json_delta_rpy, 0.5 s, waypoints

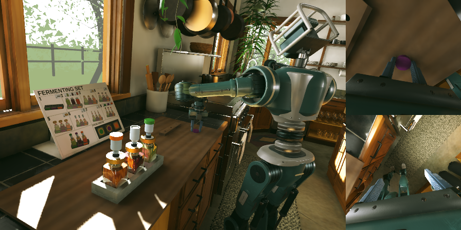R 364 -202 254, 0 0 -100, 0 -100 0, 110. L 412 255 28, 0 0 -100, -38 -92 0, 39. Base. Camera -645 973 476, 85 -44 -28, -43 -90 11

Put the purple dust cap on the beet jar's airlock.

{"right": {"position": {"x": 0.1, "y": 0.0, "z": 0.2}}, "left": {"position": {"x": -8.9, "y": 13.8, "z": 69.2}, "rotation": {"roll": 0.2, "pitch": 0.0, "yaw": 0.0}, "grip": 0.26}}
